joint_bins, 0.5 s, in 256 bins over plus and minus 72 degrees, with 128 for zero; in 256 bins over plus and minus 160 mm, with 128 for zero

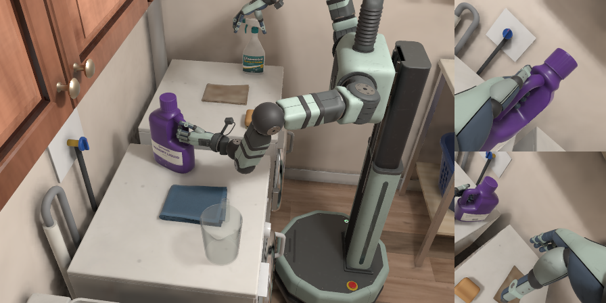R joints 160 21 71 105 75 -28 -8, 429 -77 427, 0 0 -100, 100 0 0, 81, tips 13 -10 103, 18 89 104, 3 90 105, -11 90 102. L joints 101 30 13 98 -73 41 5, 607 152 180, 54 -84 7, -84 -53 4, 0, tips 54 -80 67, 19 -68 88, 4 -70 94, -11 -66 89. Torso joints 768. Camera 307 1347 1068, 11 -76 -64, -99 -14 0

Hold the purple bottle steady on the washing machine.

128 128 128 128 128 128 128 255 128 128 128 128 128 128 128 128 128 128 128 128 128 128 128 128 128 128 128 0 128 128 128 128 128 128 128 128 128 128 128 128 128
